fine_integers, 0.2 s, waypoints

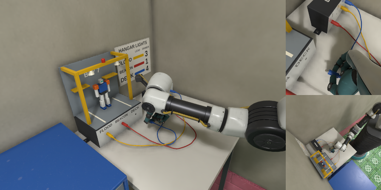R 521 -430 34, 42 24 -88, -30 -87 -39, 1, tips 17 36 105, 18 58 108, 6 46 62, -10 43 55, -22 42 50. Base. Camera 326 123 497, 31 -82 -48, -94 -32 -7
52079,-42995,3362,-27026,5498,-5309,74,1710,3581,10538,1839,5753,10774,634,4557,6198,-1024,4295,5539,-2189,4196,5031,0,0,0

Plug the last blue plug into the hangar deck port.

52130,-42977,3484,-27018,5498,-5289,0,1856,4312,10163,1943,5071,10400,637,4511,6235,-1051,4343,5580,-2149,4196,5042,-6,4,-5
